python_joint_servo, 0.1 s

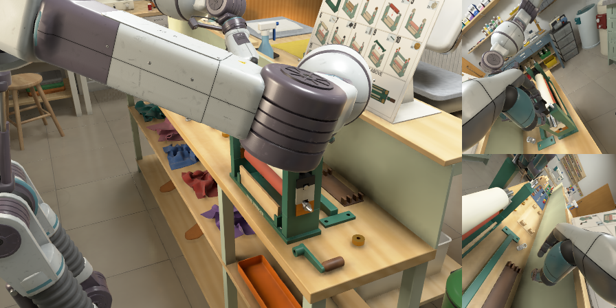R joints 75 43 -83 95 84 -40 -48, 708 -63 143, 34 2 -94, 4 100 4, 19, tips 21 30 153, 23 85 155, 9 54 93. L joints 82 52 -87 116 98 -48 -33, 530 49 237, 1 -9 -100, -3 100 -9, 28, tips 21 -35 153, 30 -82 154, 6 -84 154. Torso joints 560. Base. Camera 77 -1002 672, 32 82 -47, 92 -38 -4
right.servo_j([1.304, 0.746, -1.451, 1.658, 1.473, -0.698, -0.844])
right.gripper.move(0.019)
right.move_thumb(0.021, 0.030, 0.153)
right.move_index(0.023, 0.085, 0.155)
right.move_middle(0.009, 0.054, 0.093)
left.servo_j([1.438, 0.903, -1.511, 2.023, 1.704, -0.840, -0.577])
left.gripper.move(0.028)
left.move_thumb(0.021, -0.035, 0.153)
left.move_index(0.030, -0.082, 0.154)
left.move_middle(0.006, -0.084, 0.154)
torso.move(0.560)
base.move(0.000, 0.000, 0.000)

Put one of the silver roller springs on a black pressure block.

right.servo_j([1.295, 0.661, -1.469, 1.595, 1.510, -0.706, -0.959])
right.gripper.move(0.020)
right.move_thumb(0.021, 0.031, 0.154)
right.move_index(0.023, 0.086, 0.155)
left.servo_j([1.439, 0.904, -1.510, 2.024, 1.705, -0.840, -0.578])
left.gripper.move(0.013)
left.move_thumb(0.024, -0.057, 0.146)
left.move_index(0.030, -0.068, 0.150)
left.move_middle(0.006, -0.077, 0.152)
